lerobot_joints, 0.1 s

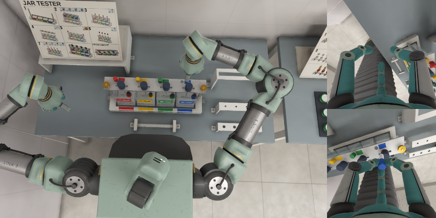R joints 105 34 -93 105 -114 113 -11, 473 -147 339, -1 -1 -100, -72 -69 1, 14, tips 0 -14 146, 14 8 146, -13 7 146. L joints 115 82 -105 129 -120 117 7, 330 394 300, 0 -1 -100, 100 -2 0, 47, tips 0 31 147, 27 -16 147, -27 -16 147. Torso joints 416. Base. Camera 80 -44 1283, 24 0 -97, 3 -100 0
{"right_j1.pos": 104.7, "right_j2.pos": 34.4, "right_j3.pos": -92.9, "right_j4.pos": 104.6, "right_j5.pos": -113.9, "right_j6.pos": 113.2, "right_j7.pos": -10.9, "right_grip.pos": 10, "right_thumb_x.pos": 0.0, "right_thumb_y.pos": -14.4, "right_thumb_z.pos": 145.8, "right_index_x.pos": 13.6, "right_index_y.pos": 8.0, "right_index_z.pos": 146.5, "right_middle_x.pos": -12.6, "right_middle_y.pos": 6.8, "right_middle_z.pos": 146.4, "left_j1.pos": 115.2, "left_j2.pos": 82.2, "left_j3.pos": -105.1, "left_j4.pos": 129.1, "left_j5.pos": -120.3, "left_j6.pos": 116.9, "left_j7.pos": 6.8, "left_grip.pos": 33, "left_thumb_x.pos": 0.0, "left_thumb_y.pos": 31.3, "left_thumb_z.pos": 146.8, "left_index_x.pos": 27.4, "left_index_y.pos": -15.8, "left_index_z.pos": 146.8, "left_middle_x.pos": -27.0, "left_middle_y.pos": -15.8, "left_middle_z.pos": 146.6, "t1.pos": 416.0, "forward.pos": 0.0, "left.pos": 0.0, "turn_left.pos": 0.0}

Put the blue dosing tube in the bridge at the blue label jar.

{"right_j1.pos": 100.9, "right_j2.pos": 31.6, "right_j3.pos": -93.1, "right_j4.pos": 103.4, "right_j5.pos": -116.0, "right_j6.pos": 110.2, "right_j7.pos": -7.9, "right_grip.pos": 0, "right_thumb_x.pos": 0.0, "right_thumb_y.pos": -2.9, "right_thumb_z.pos": 139.8, "right_index_x.pos": -4.0, "right_index_y.pos": -1.9, "right_index_z.pos": 136.7, "right_middle_x.pos": 5.2, "right_middle_y.pos": -1.5, "right_middle_z.pos": 136.4, "left_j1.pos": 115.2, "left_j2.pos": 82.1, "left_j3.pos": -105.0, "left_j4.pos": 129.3, "left_j5.pos": -120.3, "left_j6.pos": 116.9, "left_j7.pos": 7.0, "left_grip.pos": 33, "left_thumb_x.pos": 0.0, "left_thumb_y.pos": 31.3, "left_thumb_z.pos": 146.9, "left_index_x.pos": 26.9, "left_index_y.pos": -16.3, "left_index_z.pos": 146.9, "left_middle_x.pos": -27.3, "left_middle_y.pos": -15.9, "left_middle_z.pos": 146.7, "t1.pos": 416.0, "forward.pos": 0.0, "left.pos": -0.1, "turn_left.pos": 0.0}
